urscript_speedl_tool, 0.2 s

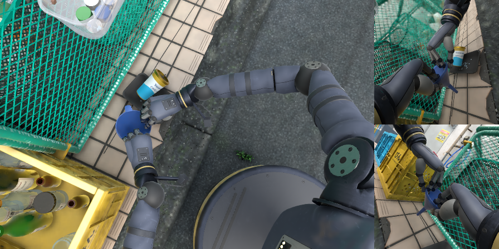R -132 890 174, -61 74 -28, -68 -67 -29, 1, tips 15 32 125, 21 50 125, 2 47 124, -13 48 123, -28 48 109. L -155 873 120, -37 86 34, 2 38 -93, 1, tips 16 -35 124, 21 -52 126, 4 -51 123, -13 -48 122, -28 -51 109. Camera 1058, 0 98 19, 100 0 0

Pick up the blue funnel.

speedl(in_tool([0.000, 0.000, 0.000, 0.00, 0.00, 0.00]), a=5) # right
rq_move(244) # right
set_thumb([0.001, -0.021, 0.002]) # right
set_index([0.001, 0.011, 0.005]) # right
set_middle([-0.001, 0.021, 0.002]) # right
set_ring([-0.002, 0.027, 0.004]) # right
set_little([0.000, 0.010, 0.000]) # right
speedl(in_tool([0.000, 0.000, 0.000, 0.00, 0.00, 0.00]), a=5) # left
rq_move(255) # left
set_thumb([0.000, 0.000, 0.000]) # left
set_index([0.000, 0.000, 0.000]) # left
set_middle([0.000, 0.000, 0.000]) # left
set_ring([0.000, 0.000, 0.000]) # left
set_little([0.000, 0.000, 0.000]) # left
